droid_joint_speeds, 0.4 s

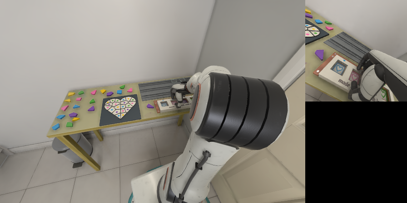R joints 38 0 124 33 38 -69, 516 -223 27, 2 9 -100, 99 -14 0, 28, tips 24 32 155, 24 101 156, 9 62 105, -14 57 94, -31 56 84. Torso joints 332. Base. Camera 18 127 603, 68 -25 -69, -34 -94 0

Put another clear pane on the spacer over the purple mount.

[-0.04, 0.21, -0.34, -0.14, 0.09, 0.19, 0.79, 0.000, 0.000, 0.000, 0.000, 0.000, 0.000, 0.000, 0.000, 0.000, 0.000, 0.000, 0.000, 0.000, 0.000, 0.000, 0.000, 0.000, 0.000, 0.000]
